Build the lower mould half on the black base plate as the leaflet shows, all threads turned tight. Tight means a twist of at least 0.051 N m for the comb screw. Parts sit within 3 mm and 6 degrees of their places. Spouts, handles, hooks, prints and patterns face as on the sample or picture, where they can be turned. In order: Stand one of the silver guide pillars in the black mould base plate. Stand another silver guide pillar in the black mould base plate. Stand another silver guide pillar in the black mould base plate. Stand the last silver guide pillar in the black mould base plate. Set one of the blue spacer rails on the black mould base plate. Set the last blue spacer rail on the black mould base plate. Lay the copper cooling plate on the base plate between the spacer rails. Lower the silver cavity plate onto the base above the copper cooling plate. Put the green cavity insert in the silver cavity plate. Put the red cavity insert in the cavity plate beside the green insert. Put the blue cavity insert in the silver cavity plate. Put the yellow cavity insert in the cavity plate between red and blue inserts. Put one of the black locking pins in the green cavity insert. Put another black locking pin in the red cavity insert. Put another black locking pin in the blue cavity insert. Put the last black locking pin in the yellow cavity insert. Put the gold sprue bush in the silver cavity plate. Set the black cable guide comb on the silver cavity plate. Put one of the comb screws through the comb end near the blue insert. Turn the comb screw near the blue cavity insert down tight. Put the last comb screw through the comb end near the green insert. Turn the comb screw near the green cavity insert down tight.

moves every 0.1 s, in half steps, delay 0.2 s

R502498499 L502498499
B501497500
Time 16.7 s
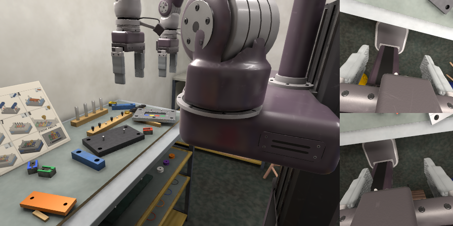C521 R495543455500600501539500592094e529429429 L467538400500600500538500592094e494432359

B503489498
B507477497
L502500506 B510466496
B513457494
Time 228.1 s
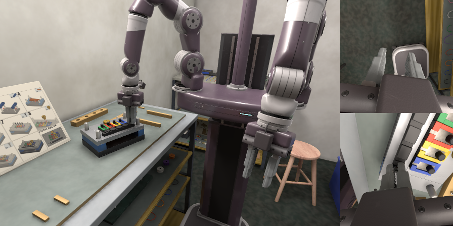C521 R458594451499600502406498533007e481471456 L550585348485598484429501570036e577469388

R500500502498604502500
R500500502500604500500
R502500502500604500500
R502500502498606502500
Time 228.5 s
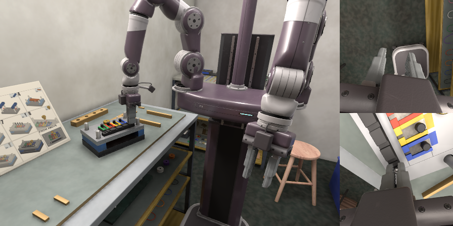C521 R457594450498600501458498591007e482471456 L550585348485598484429501570036e577469388

R502500502498606502500
R502500502500604502500
R502500502500600502500
R502500502498582500500
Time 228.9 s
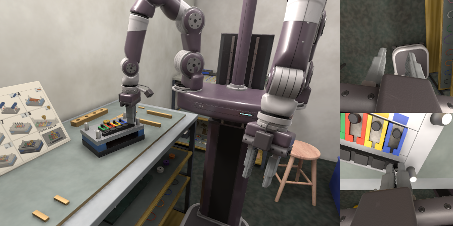C521 R458594451499600501536499593007e482472457 L550585349485598484429501570036e577469388

R500500502498562500500
R500500502500554500500
R502500500500552502500
R502500500500552502500
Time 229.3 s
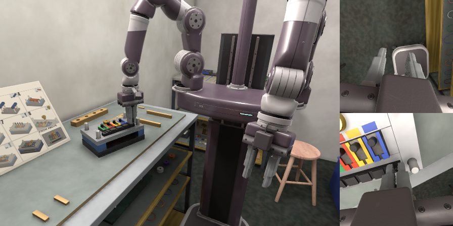C521 R458594451499600501582500558007e483472457 L550585349485598484429501570036e577469388

R500500500500550500500
R502498500500486500500
hold
R500504502
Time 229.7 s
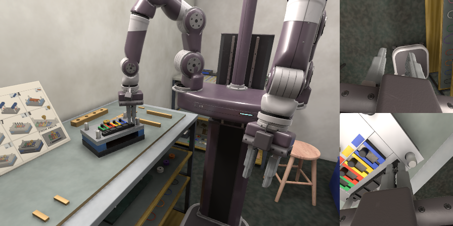C521 R458594451499600501596500529007e483472457 L550585349485598484429501570036e577469388

hold
hold
R500498502
R500494502500500500514
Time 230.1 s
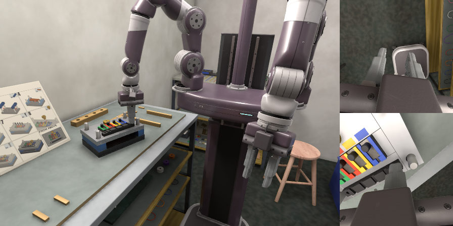C521 R458594450498600501591501542000e483472457 L550585348485598484429501570036e577469388

R502492502
R502494500
R502496500
hold
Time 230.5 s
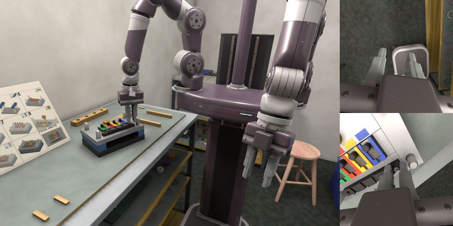C521 R458593451499600501591501541014e484471457 L550585349485598484429501570036e577469388

hold
R500482502
R497466507500496500500
R489468526500484500500
R476478549498470500500
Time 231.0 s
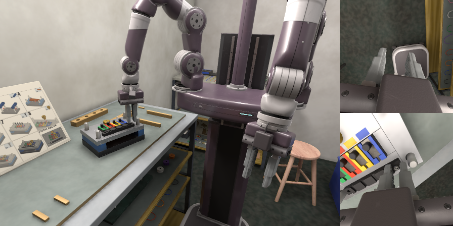C521 R457591451498600501591501542014e485470457 L549585348485598484429501570036e577469388

R463484574498454498500
R450488592500442498522
R445494599502438500500
R445502601502436500500
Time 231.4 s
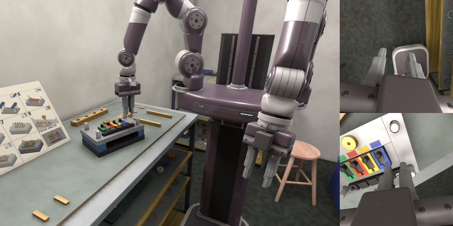C521 R452586460499600500580501560014e486468464 L550585348485598484429501570036e577469388

R447516601502436500500
R448532597502440502500
R455550586502446502500
R462562572502454500500
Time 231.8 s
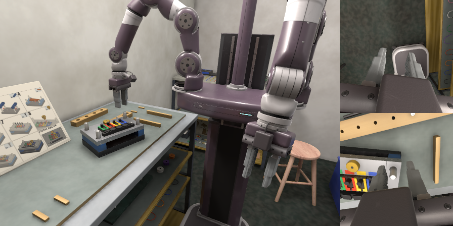C521 R440587482500600499543501590036e478472474 L550585349485598484429501570036e577469388

R475554551502468502500
R486536533502480502500
R497516515
R501504504
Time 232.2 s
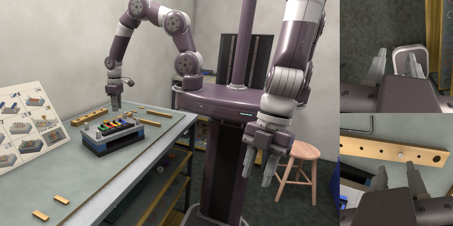C521 R432599498500600499511501599036e467483485 L549584349485598484429501570036e577469388

hold
hold
hold
hold
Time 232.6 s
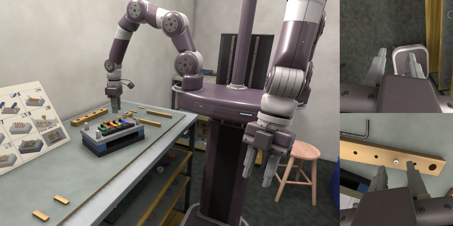C521 R431601500500600500507500600036e465485486 L550585349485598484429501570036e577469388

R504518499500498502500
R506536499500498502486
R504538499
R502530502
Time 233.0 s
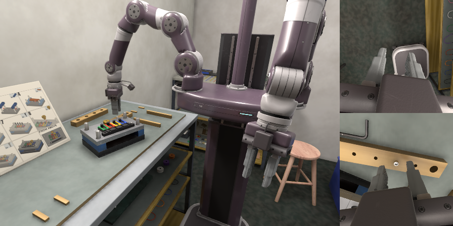C521 R431604499500600500506500600036e465486486 L550585349485598484429501570036e577469388

R502516500
R504504499
hold
R502498502500500500478
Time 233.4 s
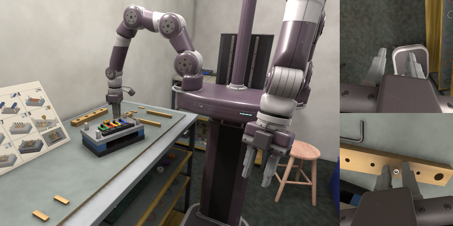C521 R431610500500600500506500600022e462491487 L549585349485598484429501570036e577469388

hold
hold
R502498500
hold
hold
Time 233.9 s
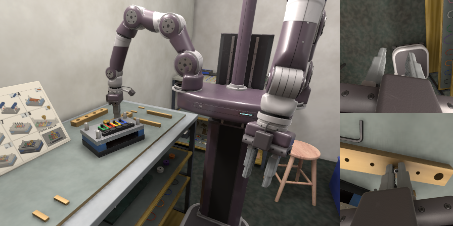C521 R431610500500600500506500600008e462491487 L550585349485598484429501570036e577469388

R502480500
R502458500
R502440500
R502428498500498500500
R503422485500490500500
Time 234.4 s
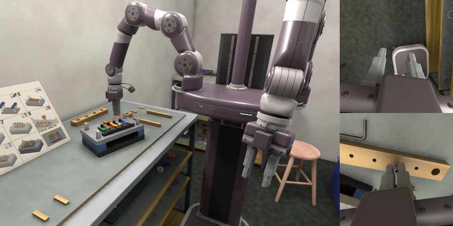C521 R431604500499600500506500600008e464487486 L549585349485598484429501570036e577469388

R506424468498480500500
R507444438498460500500
R510470409500442498500
R511486392500432498500
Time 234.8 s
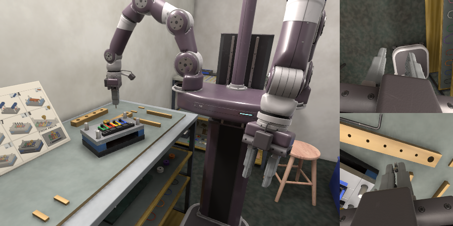C521 R431588494498600500494500600008e472477482 L550585349485598484429501570036e577469388

R512490388498428498500
R514490388498426498500
R514492388498426500500
R514496388498428500500
